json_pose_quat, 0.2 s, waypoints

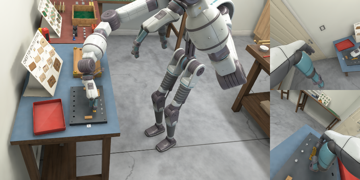R 756 88 841, 0 1 -100, 27 96 1, 22, tips 24 29 133, 25 88 135, 9 54 93. L 646 427 1414, 0 0 -100, -100 0 0, 119, tips 21 14 152, 30 -130 154, 6 -130 154. Base. Camera 1180 1109 1906, -45 -63 -64, -86 51 10
{"right": {"position": [0.756, 0.088, 0.841], "rotation": [0.000, 0.135, 0.991, 0.003], "gripper": 0.022, "thumb": [0.024, 0.029, 0.133], "index": [0.025, 0.088, 0.135], "middle": [0.009, 0.054, 0.093]}, "left": {"position": [0.646, 0.427, 1.414], "rotation": [0.000, 0.706, -0.708, 0.000], "gripper": 0.119, "thumb": [0.021, 0.014, 0.152], "index": [0.030, -0.130, 0.154], "middle": [0.006, -0.130, 0.154]}, "base": [0.000, 0.000, 0.000]}

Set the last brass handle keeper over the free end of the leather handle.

{"right": {"position": [0.754, 0.095, 0.833], "rotation": [0.002, 0.137, 0.990, 0.004]}}
